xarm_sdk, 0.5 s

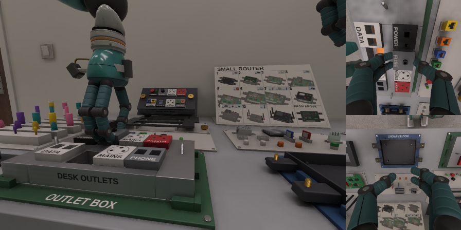R 414 -231 216, 0 0 -100, 0 100 0, 30, tips 0 -24 146, 12 23 147, -12 23 147. L 443 158 58, -3 0 -100, 100 -5 -3, 40, tips 0 29 145, 12 -28 146, -12 -28 146. Base. Camera 184 10 132, 98 11 -16, 11 -99 0
right.set_servo_cartesian([413.9, -230.6, 215.8, 179.9, 0.0, 179.9])
right.set_gripper_position(205)
right.move_thumb(0.0, -24.1, 145.6)
right.move_index(11.5, 23.5, 146.7)
right.move_middle(-11.5, 23.5, 146.7)
left.set_servo_cartesian([442.6, 157.5, 58.5, -178.4, 0.1, 87.0])
left.set_gripper_position(267)
left.move_thumb(0.0, 28.7, 144.8)
left.move_index(11.5, -28.0, 146.3)
left.move_middle(-11.5, -27.9, 146.5)
base.move(0.0, 0.0, 0.0)

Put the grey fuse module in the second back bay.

right.set_gripper_position(207)
right.move_thumb(0.0, -24.3, 145.6)
right.move_index(11.5, 23.0, 147.0)
right.move_middle(-11.5, 23.0, 147.0)
left.set_servo_cartesian([442.6, 157.5, 51.5, -178.4, 0.1, 87.0])
left.set_gripper_position(327)
left.move_thumb(0.0, 33.1, 145.1)
left.move_index(11.5, -31.9, 146.4)
left.move_middle(-11.5, -31.6, 146.7)
base.move(-0.1, 0.1, 0.0)
